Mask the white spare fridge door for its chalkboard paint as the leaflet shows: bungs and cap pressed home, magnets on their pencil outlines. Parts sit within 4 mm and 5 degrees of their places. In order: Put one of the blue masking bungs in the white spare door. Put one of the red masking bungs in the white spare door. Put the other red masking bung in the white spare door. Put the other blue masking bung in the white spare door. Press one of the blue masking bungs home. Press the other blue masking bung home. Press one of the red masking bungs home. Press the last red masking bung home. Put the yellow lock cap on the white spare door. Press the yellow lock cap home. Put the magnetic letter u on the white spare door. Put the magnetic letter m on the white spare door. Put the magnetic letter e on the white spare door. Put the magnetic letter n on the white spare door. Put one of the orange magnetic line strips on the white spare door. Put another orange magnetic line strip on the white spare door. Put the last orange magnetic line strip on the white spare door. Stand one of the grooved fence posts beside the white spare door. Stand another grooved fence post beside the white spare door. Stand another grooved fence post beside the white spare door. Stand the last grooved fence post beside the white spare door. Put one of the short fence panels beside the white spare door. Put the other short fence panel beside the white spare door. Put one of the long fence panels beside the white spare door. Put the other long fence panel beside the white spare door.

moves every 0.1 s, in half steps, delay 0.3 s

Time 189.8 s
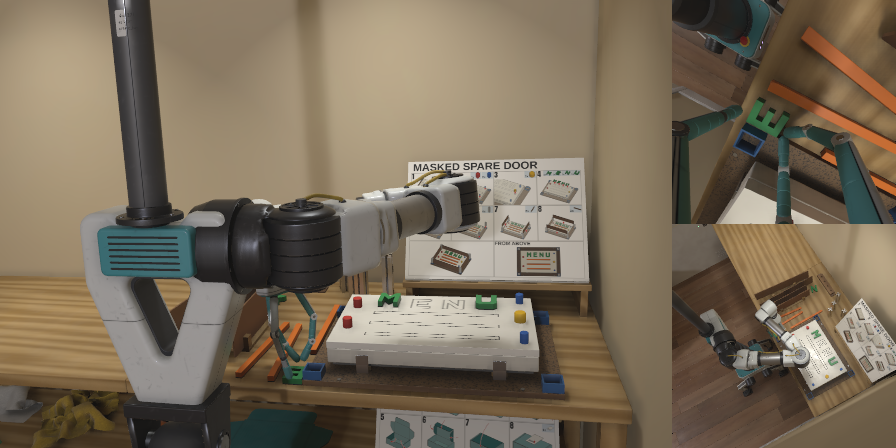C514 R472644550521598495523500597043t500430700i506503699m494503700e547565536

hold
hold
hold
Rt500502500i498499501m503499500
Rt500504500i496499501m504498500
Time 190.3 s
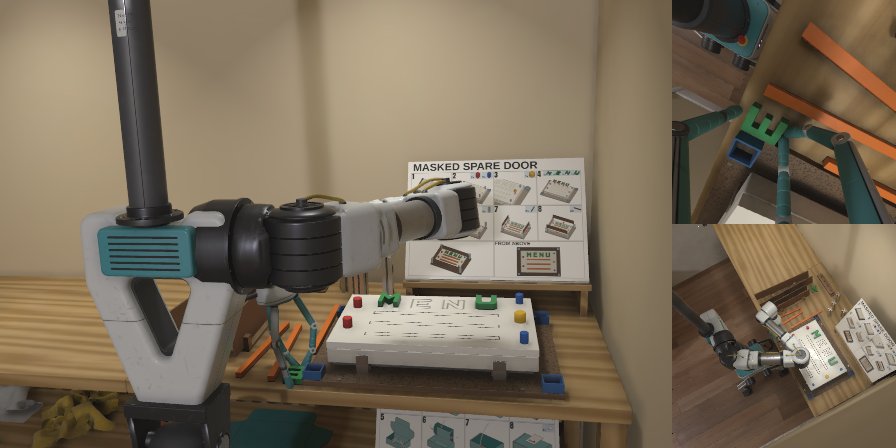C514 R472648550521598495523500597042t500431700i505502699m494503700e546568536

Ri497499500
Rt500504499
Rt500504500
Rt500505500
Rt500506500
R499494498
R499474498t500502500i495498498m506497497
R497448499t500507500i489494495m512493494
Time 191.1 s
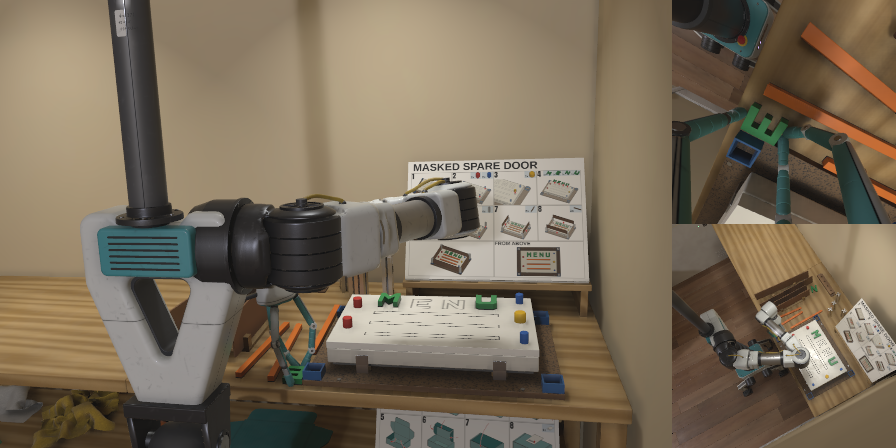C514 R472648550521598495523500597036t500437700i505502700m494502701e546568536

R497414499501498502500t500513500i483490492m518490491
R502390499499494503500t500515500i481490491m520490491
R512378504497482503500t500515499i480490491m520490491e519400477
R523382508495468504500e530398464
R536406513492450508500e540422449
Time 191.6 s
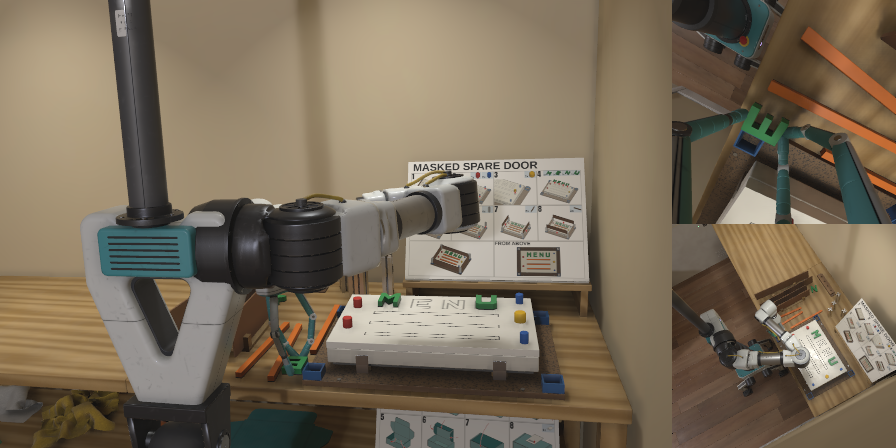C514 R472641550520598496523500597033t500440699i504501699m496501699e547564536

R546436518489436511500t500514500m520489491e555468439
R557466522489424511500e558506437
R559488523490420513500e558524435
R560500525492418512500
R560502525494416511500
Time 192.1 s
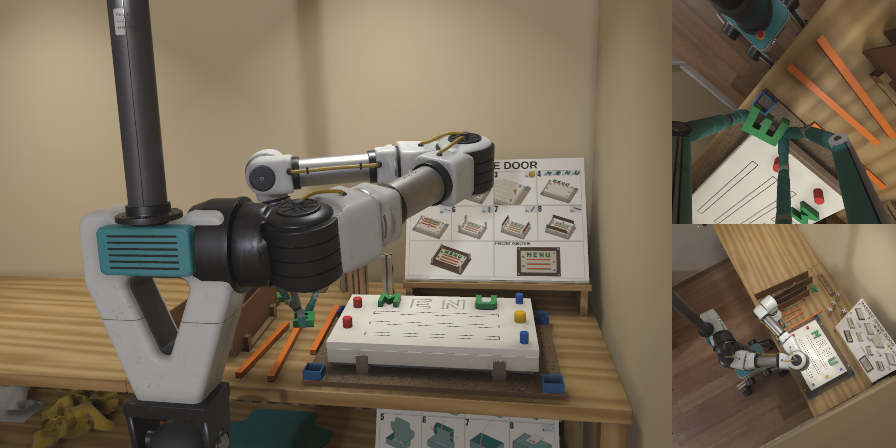C514 R478619552516599497495504600032t500442699i504501700m496502700e554546528

R559504523496416510500
R559504523496416510500
R560504525497416510500
R560504525499416509500
R559504523502416510500
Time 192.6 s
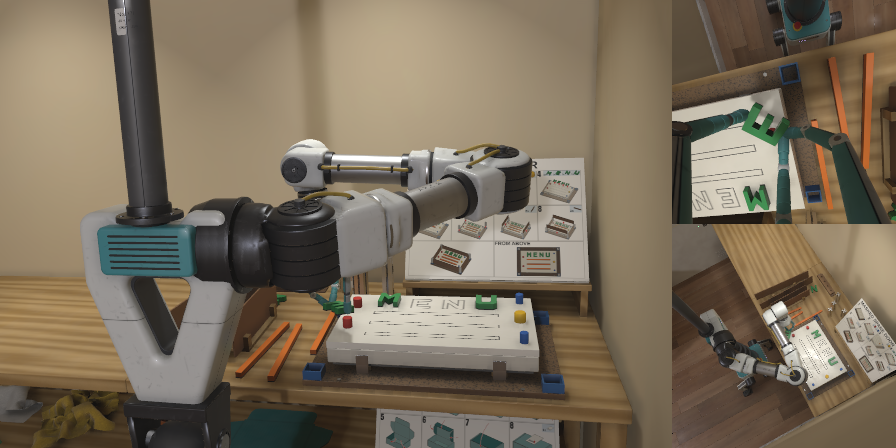C514 R491618558508600498438506578032t500441699i504501700m496501700e565552515

R559506523502416510500
R559504523504416509500
R559504523506416508500
R559504523508416508500e519508451
R560504525508416508500e518504454
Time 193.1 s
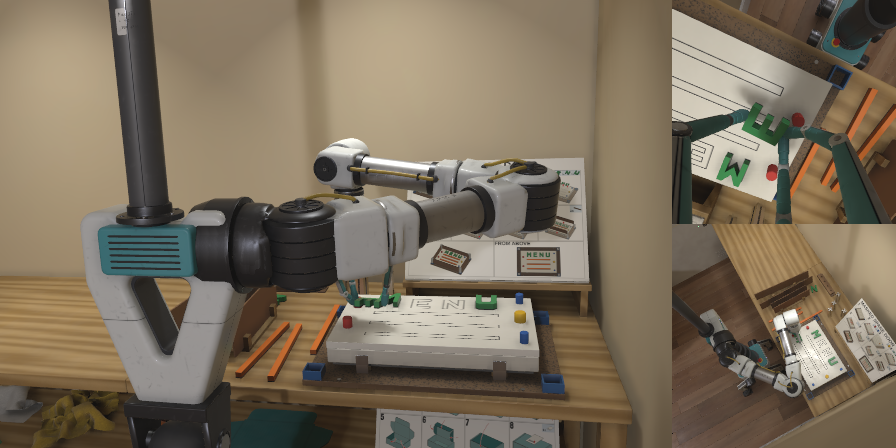C514 R504619563500600500404500527032t500441699i504501700m496501700e572557502

R560504525509416507500e513510462
R560504525510416509500e513518462
R559506523512416508500
R561504522514416507500
R559504523516416507500
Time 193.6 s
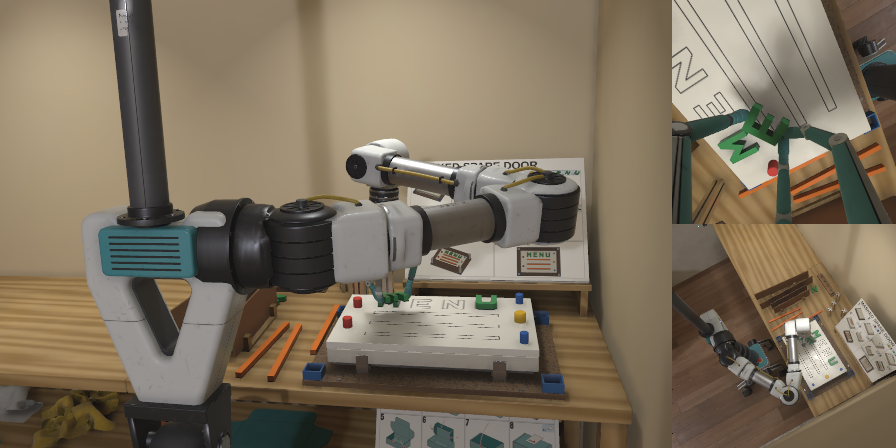C514 R517621569492600502407493465032t500441699i504501700m496501700e575559493

R559504523516418507500
R554504521515426505500
R544504518514436503500
R531512511512454502500
R518522506507470501500
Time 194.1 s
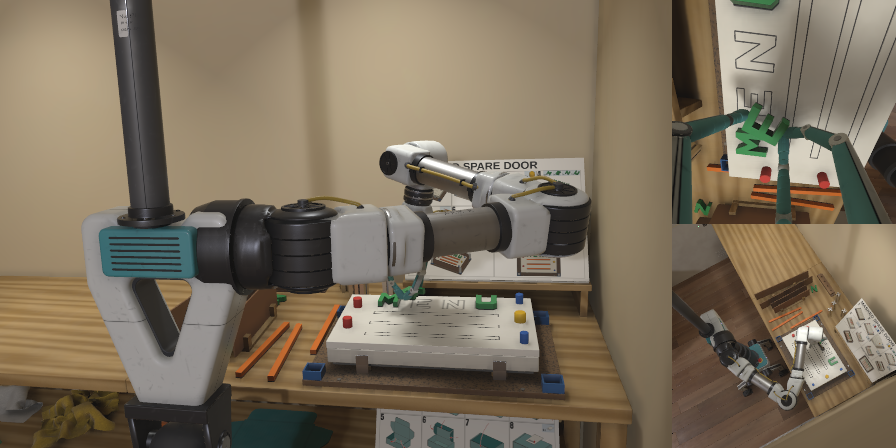C514 R530622575483599504446494416032t500441699i504501700m496501700e577562488

R508518503
R503508501502494499500
R497500499
hold
hold
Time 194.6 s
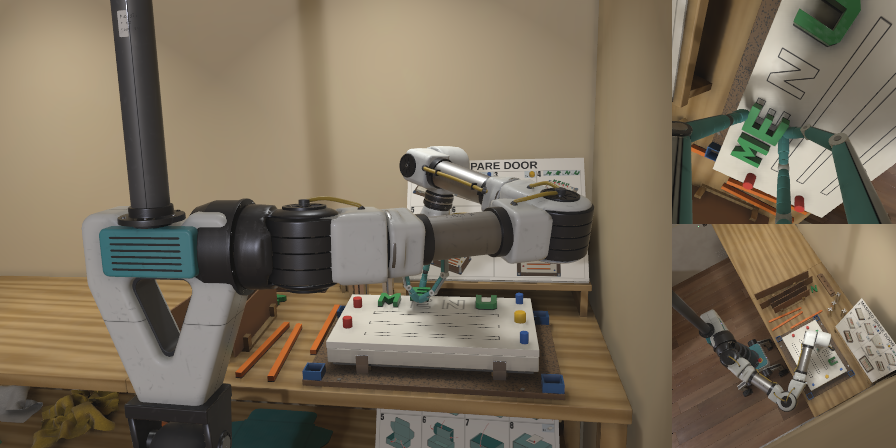C514 R537626578479598505477500403032t500441699i504501700m496501700e577564486

R497510497501502502500
R496520495499502503500
R496520495
hold
hold
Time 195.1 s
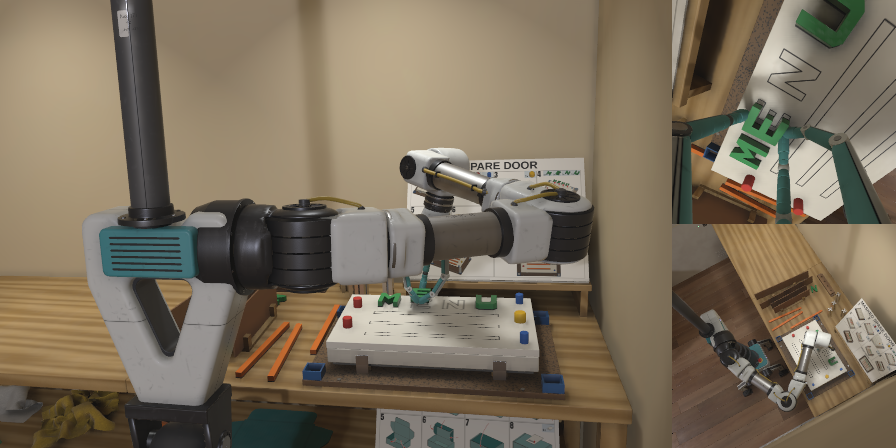C514 R537627578479598505477500403032t500441699i504501700m496501700e577565486

hold
hold
Rt500490499i502502500m498502500
hold
Rt500490499
Rt500492499
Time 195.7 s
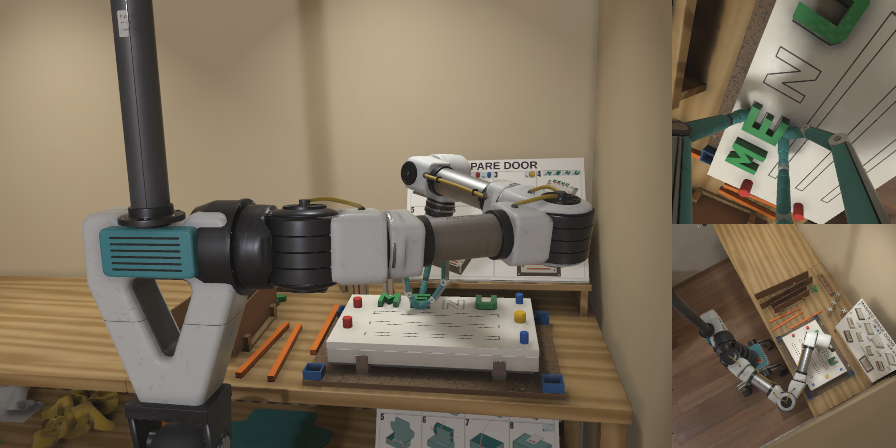C514 R537629577479598505477500403033t500440699i504501700m496501700e577565486

Rt500496500i501503501
Rt500498501i502504502
Ri502505502
Ri503506502
hold
Ri504505502
Ri504503501
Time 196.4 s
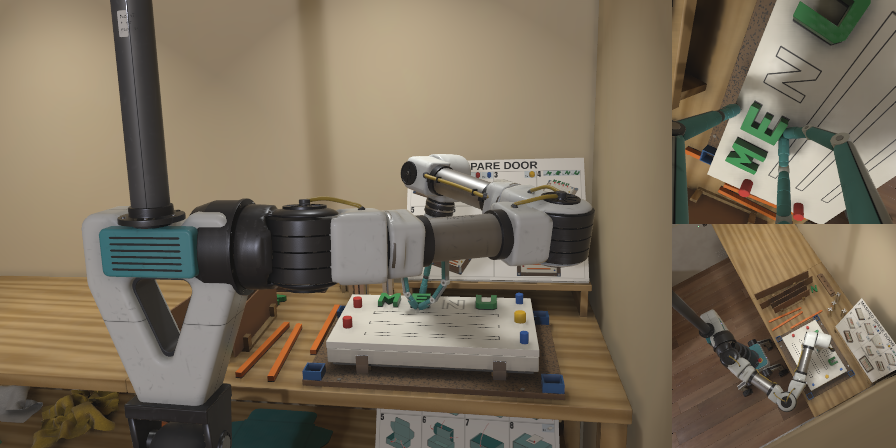C514 R537629577479598505477500403045t500428699i505504700m493504700e577565486

Ri505501501
Ri505500501
Ri505498501
R498498496i505496502
R498494494i504495501
R497480499500504500500i502495501
R498464505497510499500i500498501e499484507
R497458519495524498500t500501500i497502500
R496462528490540497500i496504498
R497470534487556495500t500502500
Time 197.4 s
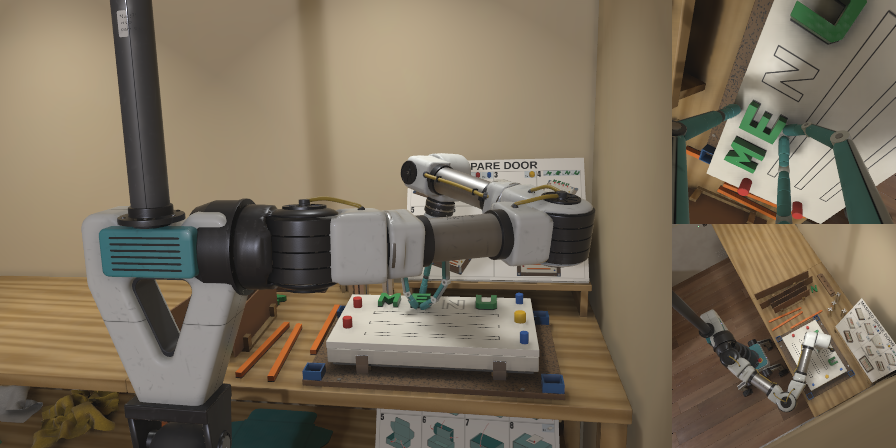C514 R537629577479598505476499403046t500428699i509500700m494503700e578565485

R496470543484568493500i499502499
R497470545484574493500
R496468547484576493500t500501501
R495470545486578493500e478482557
R495470545485578491500e476480553
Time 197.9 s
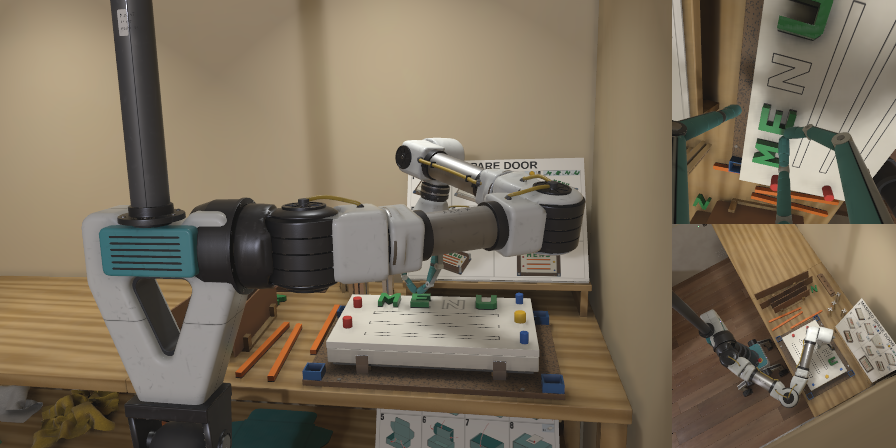C514 R537621584483598503442493419043t500429699i506503699m494504700e575562496

R496472543488574492500e477480549
R496474538490568491500
R498478531493554494500
R497484523496540495500
R496488512498524496500
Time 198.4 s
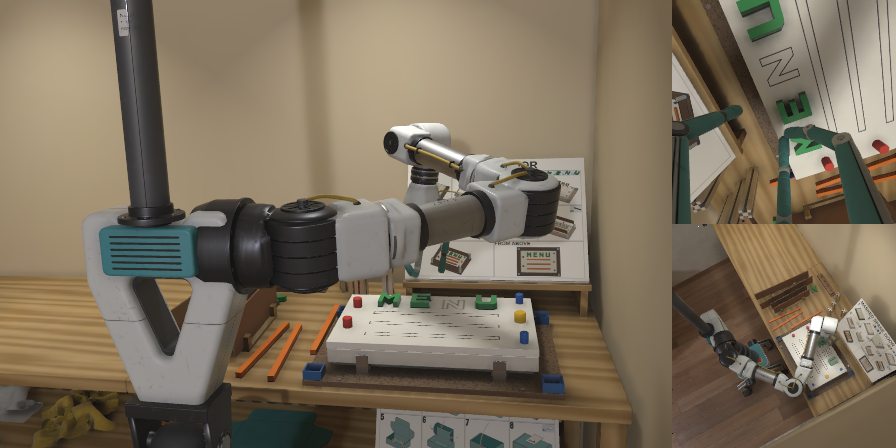C514 R537615593489599501409490459043t500430700i506503699m494504700e570558505

hold
R497496499
hold
hold
B500502500
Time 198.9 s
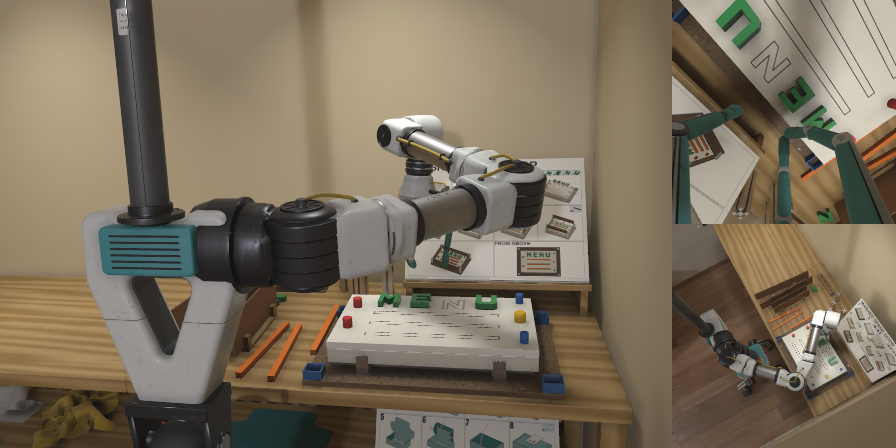C514 R537613598492600500401492487043t500430700i506503699m494504700e567557511

B500510500
B500520500
B500532500
B500542500
R487494501 B500550500
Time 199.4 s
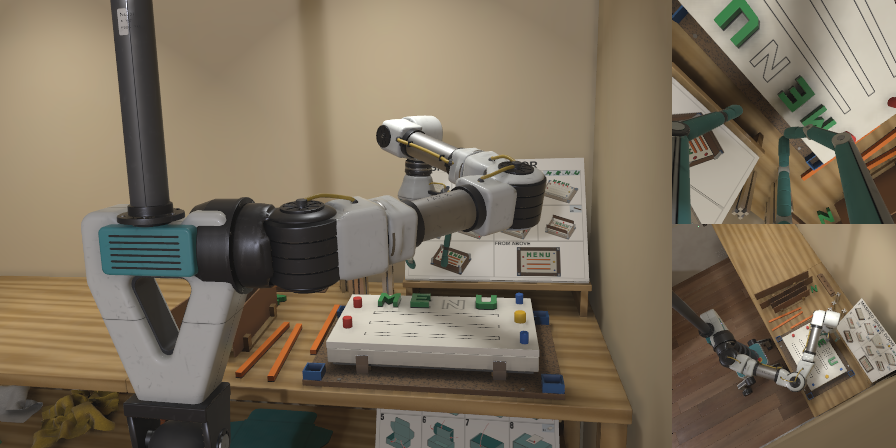C514 R535613599492600500401492487043t500430700i506503699m494503700e564557512

B500556501
B500561501
B500564500
B500566500
B500566501
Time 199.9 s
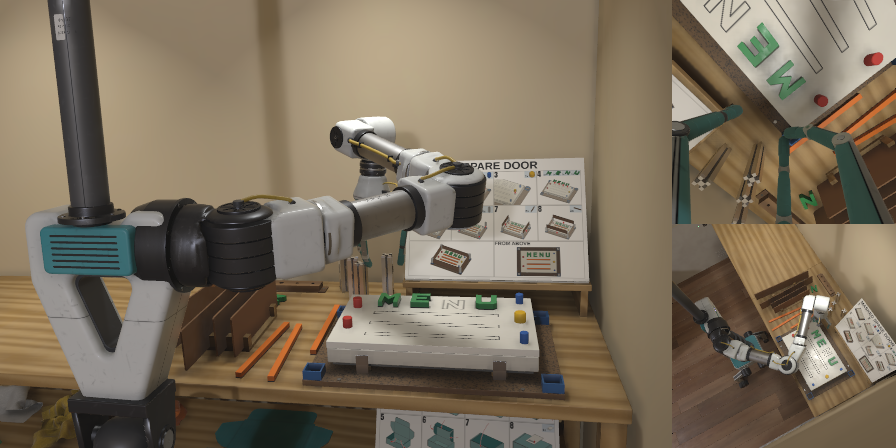C514 R506612606492600500401492487043t500430700i506503699m494504700e536556519

B501565501
B501562501
B500557500
B500551500
B500543500
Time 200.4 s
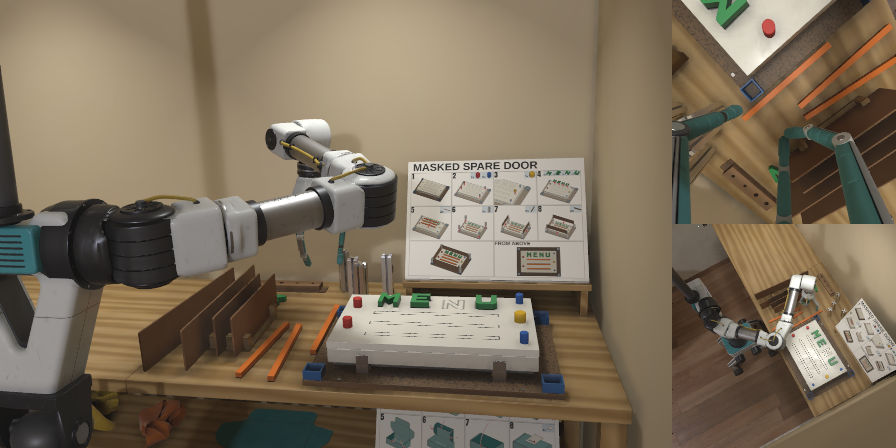C514 R474612613492600500401493487043t500430700i506503699m494504700e508557525

B500533501
B500523501
B500513500
hold
hold
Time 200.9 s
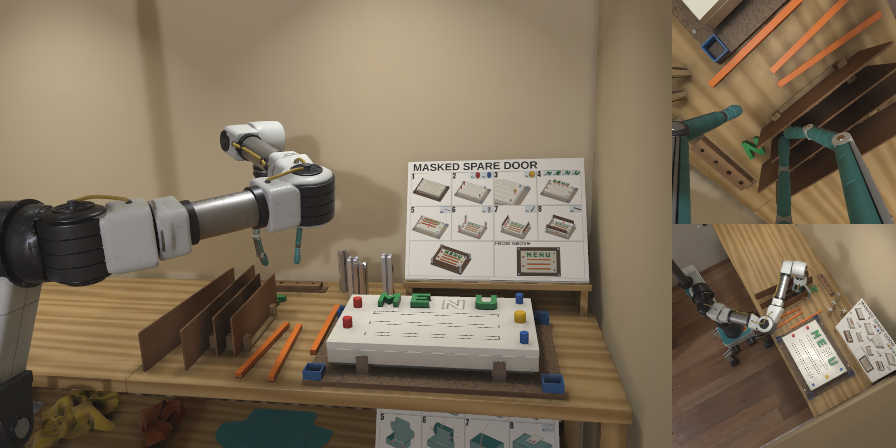C514 R451612619493600500401493487043t500430700i506503699m494504700e483557530

hold
hold
hold
hold
R494496507499514498500 B500500500
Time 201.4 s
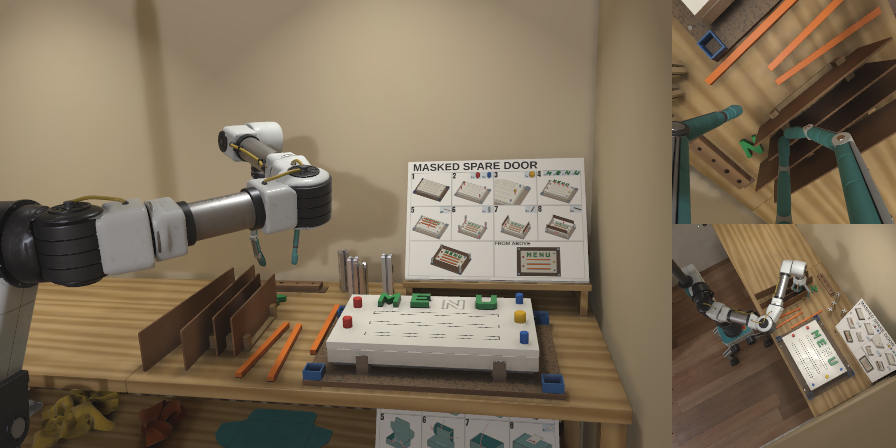C514 R451613619492600500401492487043t500430700i506503699m494504700e481557531

R496496517496530495500
R497496529495550493500
R496496538494564491500
R496496543494574490500
R497496545494580490500
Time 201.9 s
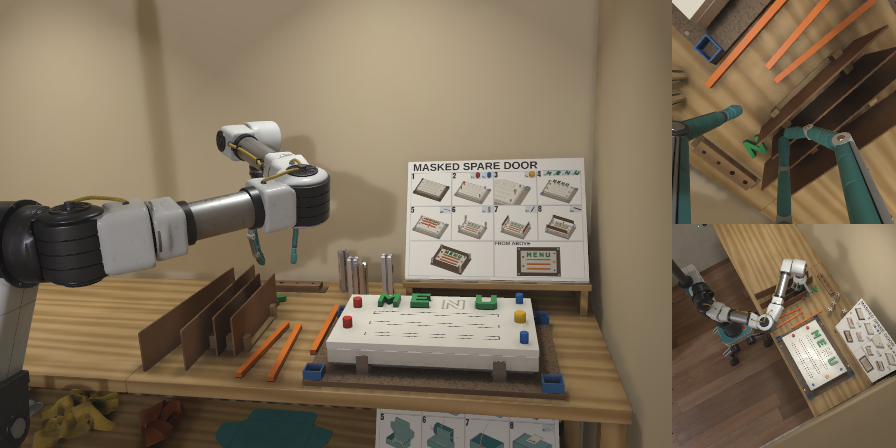C514 R450613621493600499400493497043t500430700i506503699m494504700e479557533

R495496547495580489500e460488551
R495494547497582486500e458486550
R495494547498580486500e456486550
R495494547498582486500
R495496547501580487500
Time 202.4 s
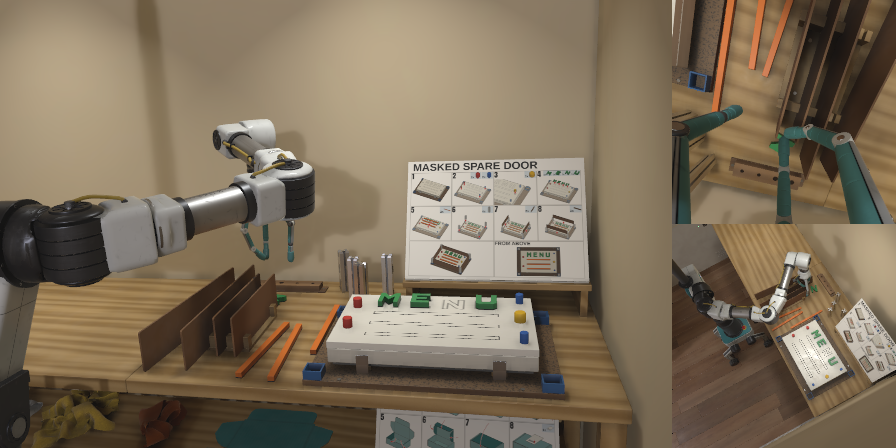C514 R450612631500600496418503557043t500430700i506503699m494503700e470554545

R495494547503580486500
R495494545504580483500
R497494546504582483500
R495496547504582483500e430492552
R495496547507580484500e428492551
